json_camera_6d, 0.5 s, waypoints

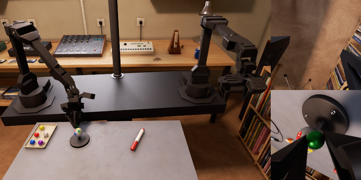R -272 164 883, 23 96 -16, 21 11 97, 21. L 395 39 760, 7 84 54, 99 -10 3, 66. Camera 682, -1 -84 -54
{"right": {"position": [-0.272, 0.164, 0.883], "rotation": [-0.952, 0.251, 0.175, 0.207, 0.108, 0.972], "gripper": 0.021}, "left": {"position": [0.395, 0.039, 0.760], "rotation": [-0.079, -0.534, 0.842, 0.994, -0.101, 0.030], "gripper": 0.066}}

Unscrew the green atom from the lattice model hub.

{"right": {"position": [-0.273, 0.164, 0.885], "rotation": [-0.628, 0.026, -0.778, -0.747, 0.263, 0.611], "gripper": 0.016}, "left": {"position": [0.395, 0.039, 0.760], "rotation": [-0.079, -0.535, 0.841, 0.994, -0.102, 0.029], "gripper": 0.066}}
